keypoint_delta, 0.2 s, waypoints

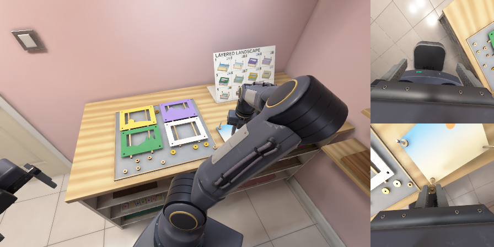R 232 579 464, -1 100 0, 98 1 -19, 16. L -362 400 105, 0 100 0, 43 0 90, 110. Base. Head -64 48. Camera 692, 0 74 67, 100 0 0

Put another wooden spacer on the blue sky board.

R552500515516500498485500503 L500500500 B500500500 E501500
